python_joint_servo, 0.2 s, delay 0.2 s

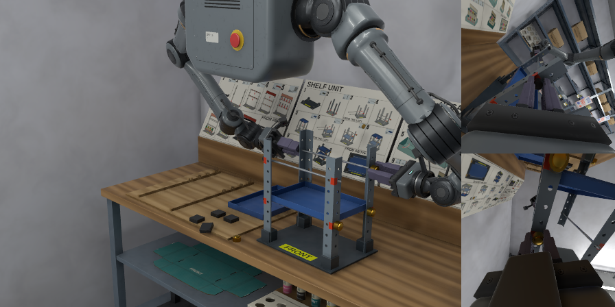R joints -8 53 -24 92 -66 52 150, 263 -198 247, -4 100 0, -92 -3 -39, 24. L joints 40 60 -110 107 16 43 -100, 254 82 247, 3 -100 0, -70 -2 72, 18. Torso joints 681. Base. Camera -996 -1154 754, 60 75 -28, 78 -63 -1
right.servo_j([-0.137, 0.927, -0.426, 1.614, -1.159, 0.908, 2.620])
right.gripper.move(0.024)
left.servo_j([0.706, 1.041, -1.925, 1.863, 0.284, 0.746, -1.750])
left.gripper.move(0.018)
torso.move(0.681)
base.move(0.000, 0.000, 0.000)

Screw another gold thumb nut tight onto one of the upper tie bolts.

right.servo_j([-0.138, 0.929, -0.426, 1.616, -1.156, 0.907, 2.614])
right.gripper.move(0.039)
left.servo_j([0.706, 1.041, -1.925, 1.862, 0.284, 0.747, -1.749])
left.gripper.move(0.000)
